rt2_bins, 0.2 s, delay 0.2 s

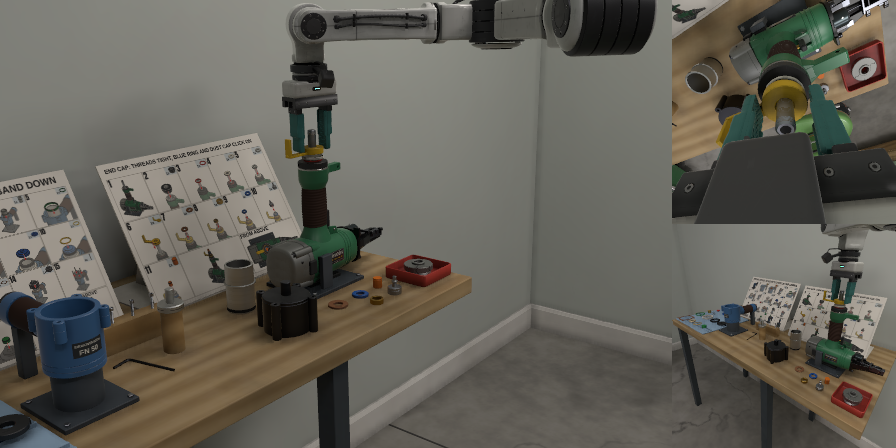R 907 91 283, 0 0 -100, -3 -100 0, 48. Camera -342 912 555, 79 -55 -28, -58 -81 -3

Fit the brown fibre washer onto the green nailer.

0 128 128 130 128 128 128 99
